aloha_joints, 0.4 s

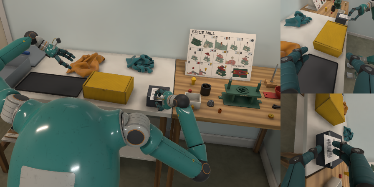R joints 19 53 30 134 -105 67 -166, 482 -294 881, 71 49 -51, 59 -1 81, 26, tips 0 -22 145, 12 21 147, -12 21 147. L joints 94 82 -46 84 -47 72 -141, 594 216 987, 15 -77 -62, -97 -24 6, 100, tips 0 59 146, 12 -58 147, -12 -58 147. Torso joints 346. Base. Camera -647 -346 1702, 81 11 -57, 15 -99 3
[1.646, 1.426, -0.808, 1.469, -0.828, 1.251, -2.453, 0.79, 0.000, 0.059, 0.146, 0.012, -0.058, 0.147, -0.012, -0.058, 0.147, 0.336, 0.923, 0.527, 2.341, -1.838, 1.165, -2.892, 0.21, 0.000, -0.022, 0.145, 0.012, 0.021, 0.147, -0.012, 0.021, 0.147, 0.346, 0.000, 0.000, 0.000]

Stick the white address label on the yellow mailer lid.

[1.646, 1.426, -0.808, 1.469, -0.828, 1.251, -2.453, 0.79, 0.000, 0.058, 0.146, 0.012, -0.058, 0.147, -0.012, -0.057, 0.147, 0.338, 0.925, 0.526, 2.341, -1.840, 1.165, -2.890, 0.13, 0.000, -0.018, 0.145, 0.012, 0.016, 0.147, -0.012, 0.016, 0.147, 0.346, 0.000, 0.000, 0.000]
